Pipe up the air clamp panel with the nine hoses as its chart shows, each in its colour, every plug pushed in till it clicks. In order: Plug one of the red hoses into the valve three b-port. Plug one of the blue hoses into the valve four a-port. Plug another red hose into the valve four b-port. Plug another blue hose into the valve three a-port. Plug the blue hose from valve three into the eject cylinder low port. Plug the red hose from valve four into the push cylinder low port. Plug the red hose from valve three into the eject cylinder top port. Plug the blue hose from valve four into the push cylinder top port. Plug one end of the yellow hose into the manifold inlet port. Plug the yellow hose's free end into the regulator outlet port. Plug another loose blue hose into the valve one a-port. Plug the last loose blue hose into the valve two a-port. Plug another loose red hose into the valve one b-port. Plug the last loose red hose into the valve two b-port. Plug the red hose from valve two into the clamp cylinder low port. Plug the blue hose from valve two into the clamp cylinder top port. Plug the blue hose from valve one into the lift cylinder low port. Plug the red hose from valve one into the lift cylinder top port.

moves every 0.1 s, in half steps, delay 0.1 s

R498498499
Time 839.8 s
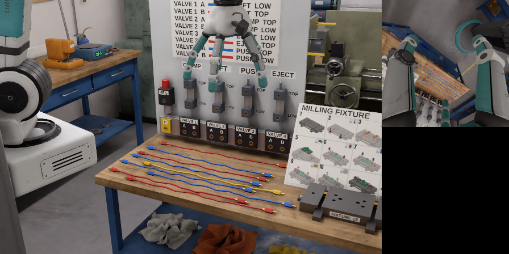C522 R520563484500600500426500567158t500410647i585472647m553573647r447573647l415472647e421477474

R498502503501506498500t500504500i496501500m498497500r502497500l504501500
R496506512505516496500t500507500i493502500m496494500r504494500l507502500
R495510521510528493500t500510500i491503500m494492500r506492500l509503500
R494512525513540489500t500510500i491503500m494492500r506492500l509503500
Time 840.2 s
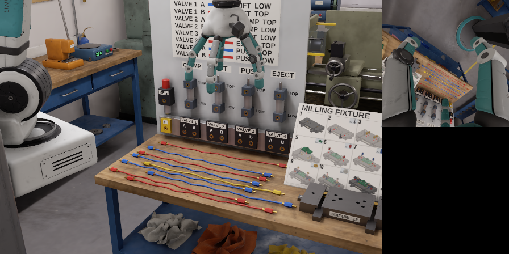C522 R519564486502600502431500573152t500416647i580474647m550568647r450568647l420474647e420477474

R490516530515548489500t500509500i490503500m494492500r506492500l510503500
R491518533517550490500t500506500i490504500m494492500r506492500l510504500
R491518536519550491500t500505500i490504500m494491500r506491500l510504500
R492518539520550493500t500505500i490504500m494491500r506491500l510504500
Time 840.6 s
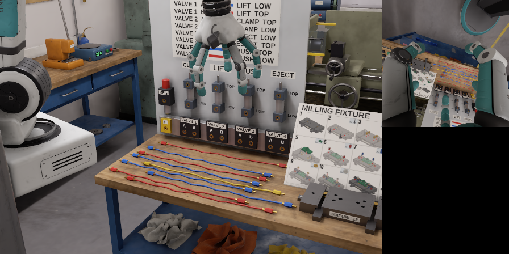C522 R518568493512599511460494592128t500427647i568478647m542558647r458558647l432478647e415477474

R492520541522550497500t500506500i490503500m494491500r506491500l510503500
R492522541521550498500t500507500i489503500m493491500r507491500l511503500
R494522542521550498500t500508500i489503500m493491500r507491500l511503500
R494520542523548499500t500509500i489503500m493491500r507491500l511503500
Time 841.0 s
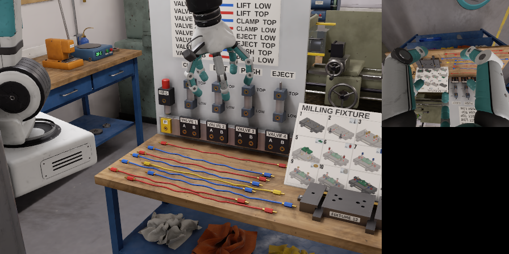C522 R517573502520596520496480598106t500434647i556482647m534547647r466547647l444482647e411476474

R493522544524548501500t500509500i489504500m493491500r507491500l511504500
R493522544525548503500t500509500i489504500m493491500r507491500l511504500
R491522546526548504500t500509500i489504500m493490500r507490500l511504500
R493522547525548506500t500509500i489504500m493490500r507490500l511504500
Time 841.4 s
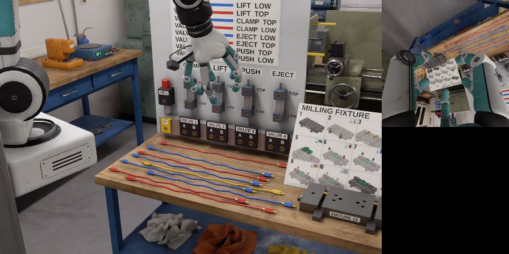C522 R516577512528592528531464588080t500446647i543486647m526537647r474537647l457486647e409476473

R493522547525546506500t500510500i489503500m493490500r507490500l511504500
R493524547525546506500t500511499i489503499m493490499r507490499l511504499
R495522548526546509500t500511499i488504499m493490499r507490499l512503499
R493522550527546510500t500511500i494502500m496495500r504495500l506501500
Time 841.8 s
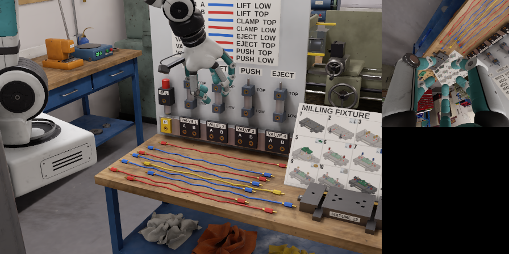C522 R514583523534588533560452564053t500458647i530490647m518525647r482525647l470491647e409476474

R495522548527546510500t500511500i495502500m497496500r503496500l505501500
R495524548526546512500t500511500
R495522551526546512500t500503499i494502498m496495498r504495498l506502498
R495522551527544510500t500512494i480506490m488483490r512483490l520507490
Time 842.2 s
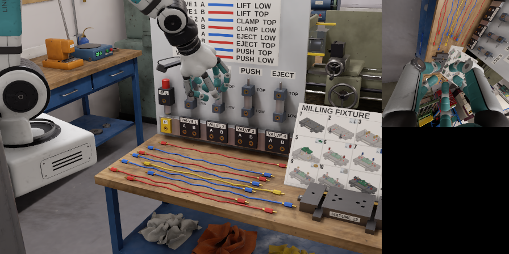C522 R513587534539584537581449530035t500472647i524493647m514520647r486520647l476492647e412476475

R493522550528544513500t500502500i500500501m501500500r499500500l500501500
R493522550528546513500i505498502m503505502r497505502l495499502
R495522551528546513500t500498504m506509505r494509505
R495522551528544513500t500506497i492503495m495493496r505493496l508502496
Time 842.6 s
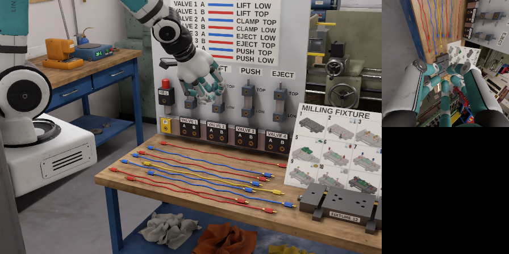C522 R512593545545580539589455491029t500475646i520493646m512517645r488517645l480494645e417477479

R496520549529544511500t500515492i478507487m487481487r513481487l522507487
R496520549529544511500t500500501i503499501m502502501r498502501l497499501
R495520551531542512500
R495518551531542512500
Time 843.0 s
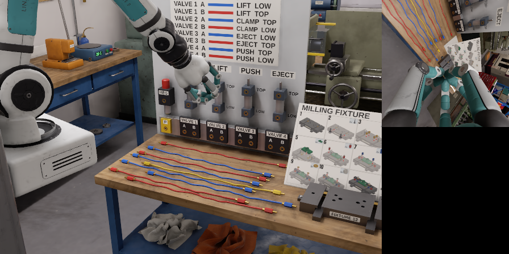C522 R512598556551576540583469454016t500481644i513495642m509511642r491512642l487495642e423478485

R495518548533542512500t500497501l494498503
R495518548535540510500
R495518548535540510500i501500501
R496518546535540510500
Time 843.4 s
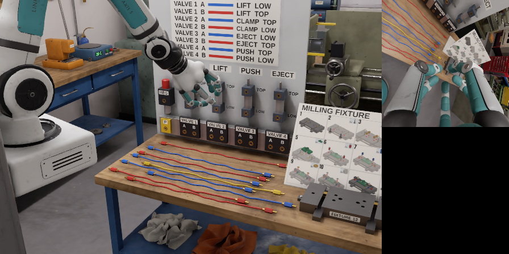C522 R511602567557572541566490426031t500476647i522493646m514519646r486519646l477493647e428481492

R494520545535540510500
R495520544535540510500
R495520541536540509500
R497518542539540508500
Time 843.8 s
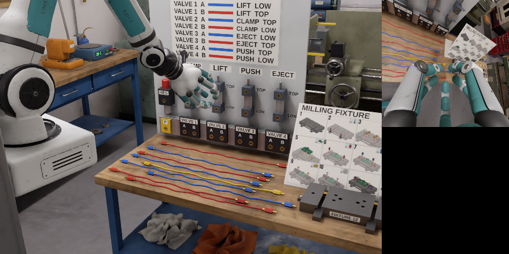C522 R511607577563566540541515410031t500476647i523493647m514519646r486519646l477493647e431484502

R495518541539538508500
R495520541537538507500
R496520536538538506500
R497518535540536507500
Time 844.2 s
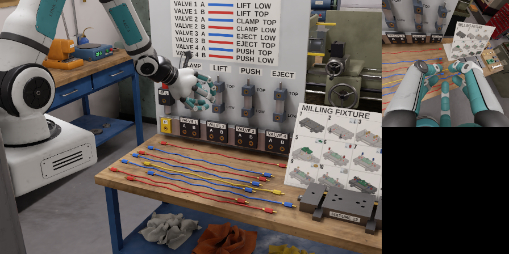C522 R510611586571559538512542410031t500476647i523493647m514519646r486519646l477493647e434490512

R496516529538534506500
R496512526535532503500
R497510520529524501500
R498508516520516500500
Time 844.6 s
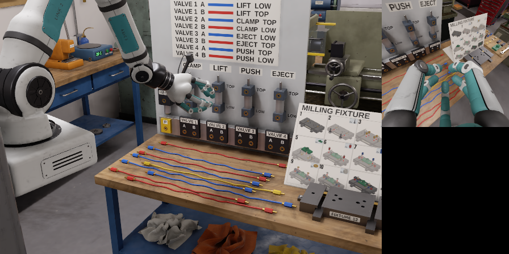C522 R509615593578552534490565424031t500476647i523493647m514519646r486519646l477493647e434496522

R499504509512510501500
hold
hold
hold
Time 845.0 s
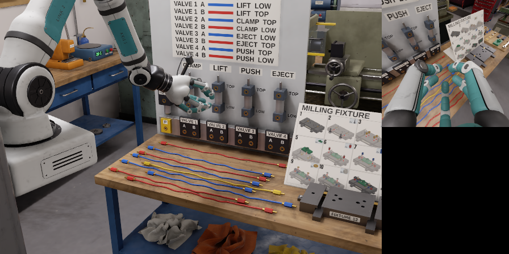C522 R509616595580550533485570430031t500476647i523493647m514519646r486519646l477493647e434498525

hold
hold
R502498494
hold
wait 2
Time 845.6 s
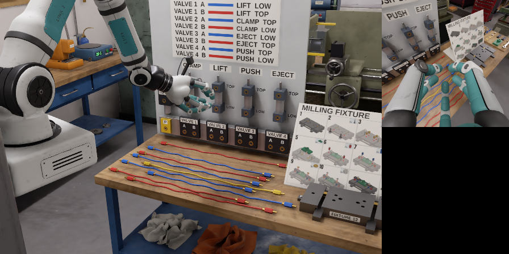C522 R509616595580550533485570430031t500476647i523493647m514519646r486519646l477493647e434498525

hold
B506497505
B515493512
B525489519
B533486526
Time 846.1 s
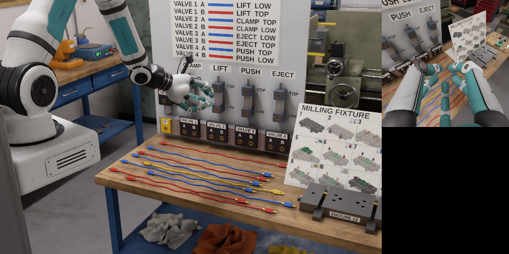C522 R510615599579550535487570430031t500476647i523493647m514519646r486519646l477493647e436498527

B540482532
B544480535
B546480537
B547480537
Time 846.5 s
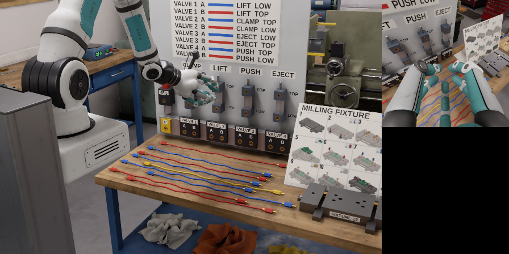C522 R514616617575550542494570429031t500476647i523493647m514519646r486519646l477493647e446498537

R497496498 B545481536
B540483532
B533486527
B525489520
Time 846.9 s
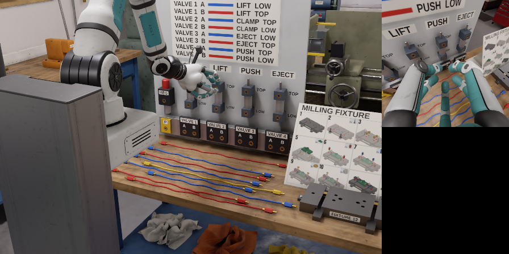C522 R516616637571550550501570428031t500476647i523493647m514519646r486519646l477493647e456498551

B516493513
hold
hold
hold
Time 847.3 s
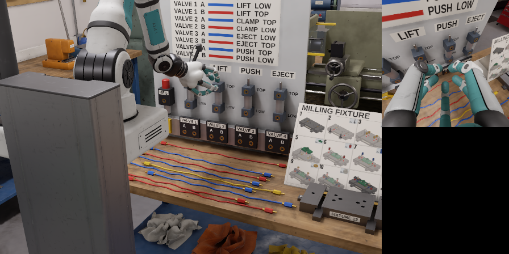C522 R515616643569550552503570428031t500476647i523493647m514519646r486519646l477493647e460498556

hold
hold
hold
hold
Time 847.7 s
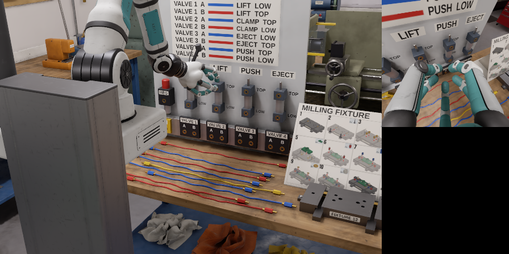C522 R515616643569550552503570428031t500476647i523493647m514519646r486519646l477493647e460498557

hold
R501498496
R502504497e502508501
R502514497e500518503
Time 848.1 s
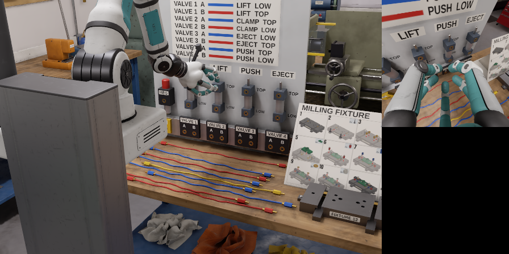C522 R515616643569550552503570429031t500476647i523493647m514519646r486519646l477493647e460498556

R500526497e500528500
R500534497e500538500
R500544497e500546503
R502552497e501550508
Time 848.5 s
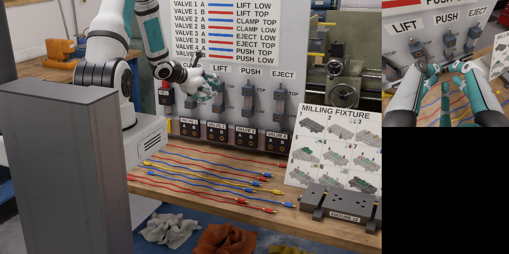C522 R515622643569550552503570428031t500476647i523493647m514519646r486519646l477493647e460504557

R502550497e501550508
R502542497e500544503
R500538497e500542500
R501536496e498542499
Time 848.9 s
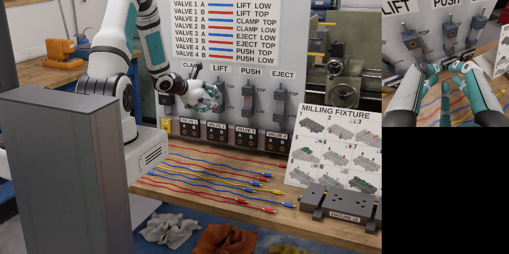C522 R515633643569550552503570428031t500476647i523493647m514519646r486519646l477493647e460514558

R501538496e500542500
R502540497e500544503
R501540498e500542503
R501536498e500540500
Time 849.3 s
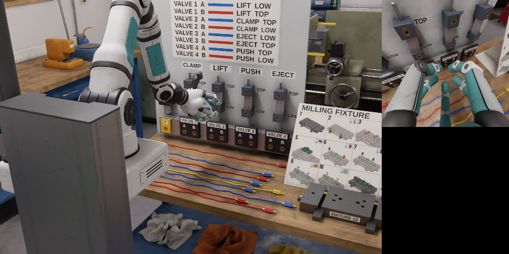C522 R515642643569550552503570428031t500476647i523493647m514519646r486519646l477493647e460522558

R500538497e500540500
R501538496e500540500
R501538496e500542500
R501538498e500542500
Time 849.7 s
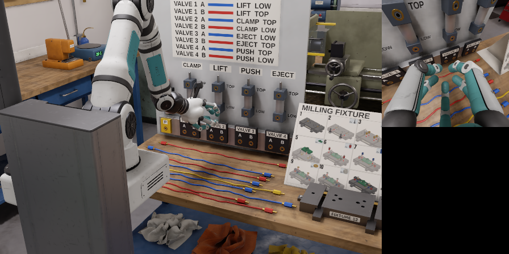C522 R515650643569550552503570428031t500476647i523493647m514519646r486519646l477493647e460531558

R501540498e500544500
R500540497e500544500
R501540496e500544500
R501540496e500544500
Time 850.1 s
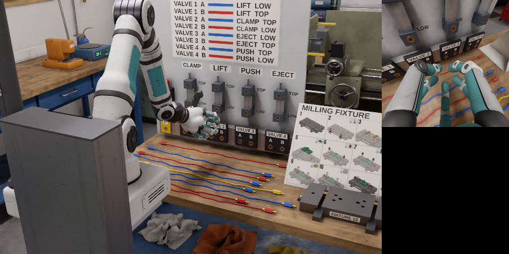C522 R515659643569550552503570428031t500476647i523493647m514519646r486519646l477493647e460540558

R502538497e500542500
R501532498e500538497
R501522498e499530494
R500512497e498518496
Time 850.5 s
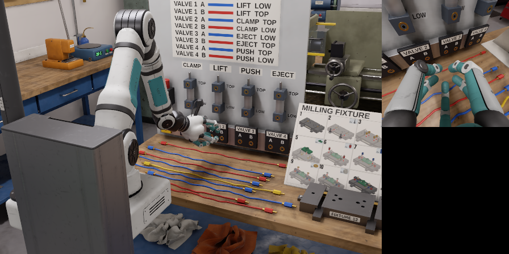C522 R515667643569550552503570428031t500476647i523493647m514519646r486519646l477493647e460549557

hold
hold
hold
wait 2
Rt500499500m495494500r505494500l508503500
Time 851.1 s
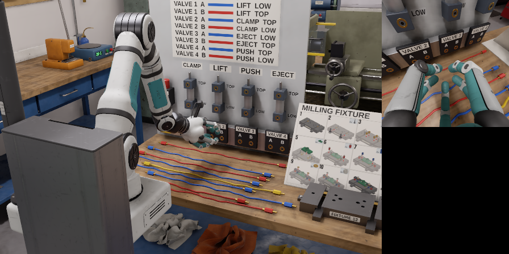C522 R515668643569550552503570428031t500476647i523493647m514519646r486519646l477493647e460551556

Rr510487491
Rm495494500r510487491l508503500
Rm497496500r509487490
Rr509488489
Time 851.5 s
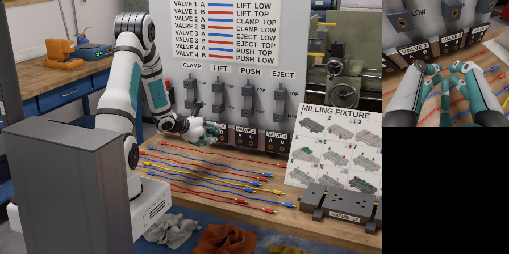C522 R515668643569550552503570428017t500475647i523493647m509513647r495507639l485495647e460551556

Rr508489489
Rr508489488
Rr507490487
Rr507491486
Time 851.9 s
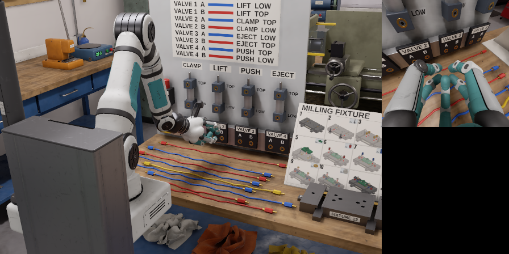C522 R515668643569550552503570428015t500475647i523493647m508512647r505494626l486496647e460551556

Rr506492486
Rr505493486
Rr503495488
R505498496500502500500r502497490
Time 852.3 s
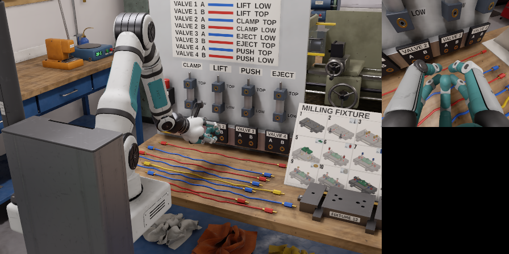C522 R515668643569550552503570428023t500475647i523493647m508512647r512484609l486496647e460551556

R521500495500510500500r501499492
R541504491498522499500r500500493
R569508486498538499500r500500494
R591510485497548500500r499501494
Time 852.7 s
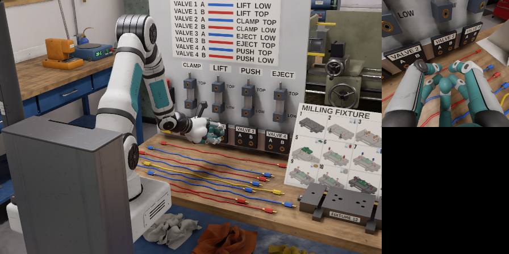C522 R522669642575550544495569428024t500475647i523493647m508512647r513482599l486496647e461552558

R600516482498552503500r499501495
R603520481500554507500
R601526480500554510500r500500499
R597530482501552513500
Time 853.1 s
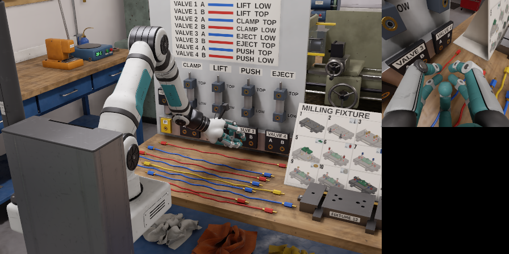C522 R543673638583554512466568435024t500475647i523493647m508512647r512483593l486496647e468561565

R586538484504546515500
R572544486504540515500
R550544489502528511500
R526538494500514507500
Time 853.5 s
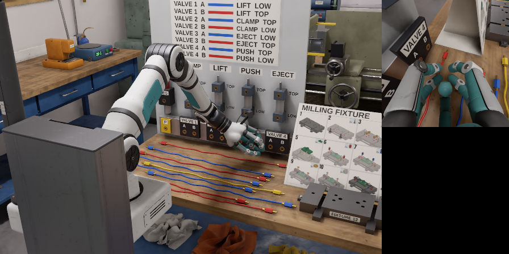C522 R560682634577563486440563451024t500475647i523493647m508512647r512483593l486496647e479575571

R508520496500504503500
hold
R500498497
hold
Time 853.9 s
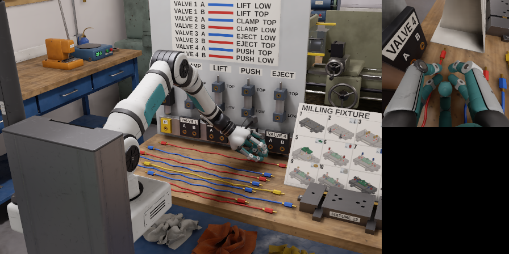C522 R562686634575564484437562453024t500475647i523493647m508512647r512483593l486496647e482581573

hold
hold
R530506497
R555516496500498500500
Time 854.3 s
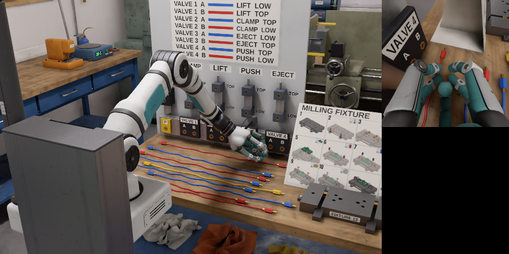C522 R562687634575564484437562453024t500475647i523493647m508512647r512483593l486496647e482581573

R569522494
R565520496502498501500
R547520497
R527520497
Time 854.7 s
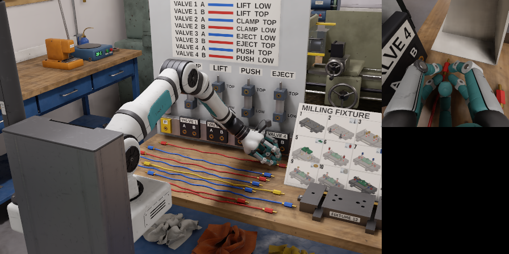C522 R576691633575565484437562453024t500475647i523493647m508512647r512483593l486496647e488588573

R510518497
R502512497
R500504497
hold
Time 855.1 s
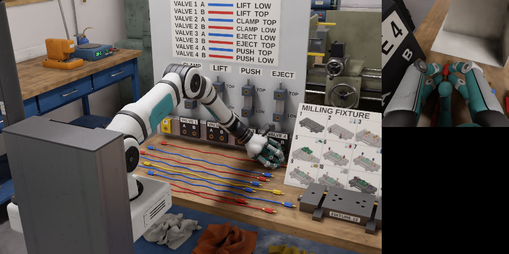C522 R578695633575564485437562453024t500475647i523493647m509511647r512483593l487495647e490592573

Rm499502500l498502500
Rm498503500l497503500
Rm492493496l509506496
Rm488488490l515507490
Rm490489491
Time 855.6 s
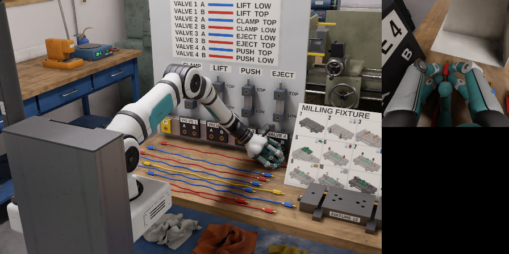C522 R578695633575564485437562453022t500475647i523493647m507509645r512483593l490496646e490592573

Rm492492493l511507492
Rl509508493
hold
hold
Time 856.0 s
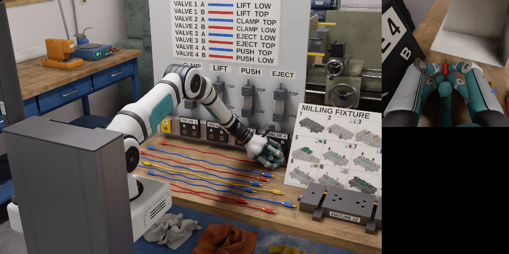C522 R578695633575565485437562453021t500475647i523493647m507507645r512483593l491496645e490592573

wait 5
R498498499
hold
hold
hold
hold
R500496497
R500494497
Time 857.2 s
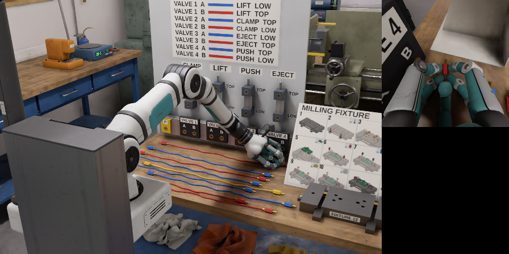C522 R578695633575565485437562453021t500475647i523493647m507508645r512483593l491496645e490592573

R501494498
R501494498
R500492497
R500484497
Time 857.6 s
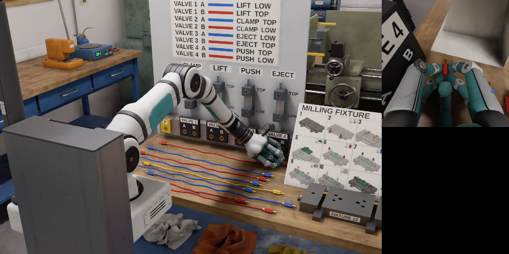C522 R578694634575565485437562453021t500475647i523493647m507508645r512483593l491496645e490592573

R498480496500498500500
R492484487500494497500
R485494477500490497500
R481502471500486500500
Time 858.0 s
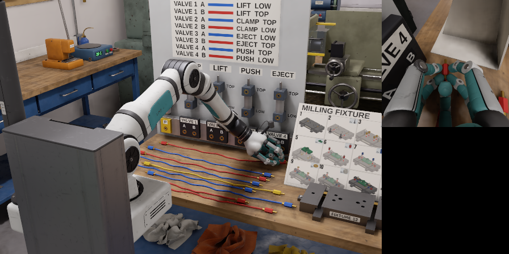C522 R577691632576564487439562451021t500475647i523493647m507508645r512483593l491496645e489588572

R480510470499486502500
R485514477500490503500
R491512486502494501500
R496506492
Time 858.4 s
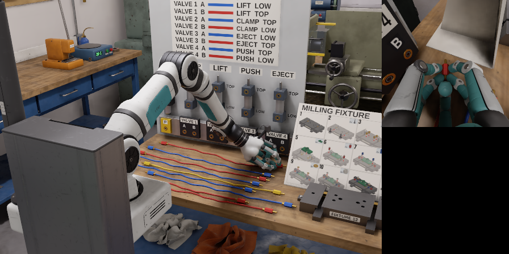C522 R573694627576564493443562446021t500475647i523493647m507508645r512483593l491496645e489582569

hold
hold
hold
Rm505506500l492498500
hold
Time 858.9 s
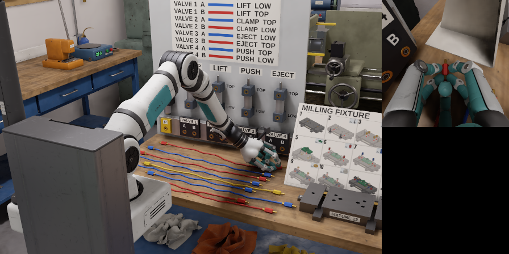C522 R573695627576564494444562446021t500475647i523493647m507508645r512483593l490496645e489581569

Rm505506500l492497500
Rm503504501
Rm499500502l501500502
Rm498498502l504502501
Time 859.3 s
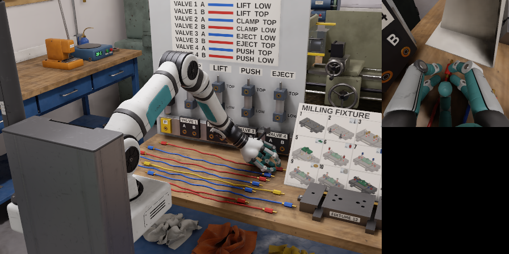C522 R573695627576564494444562446026t500475647i523493647m511514645r512483593l482493644e489581569

Rm497498501l504502501
Rm498498500
Rl501501501
hold
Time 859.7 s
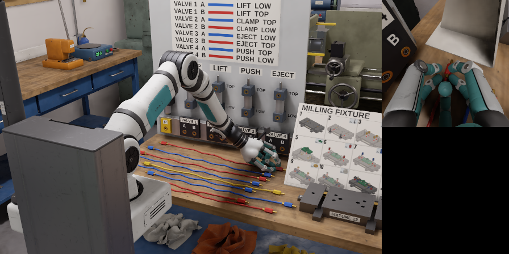C522 R573695627576564494444562446024t500475647i523493647m509512646r512483593l486495646e489581569

hold
R504498498500512500500
R504498498500524500500
R503500500500528500500
R504500498500528500500
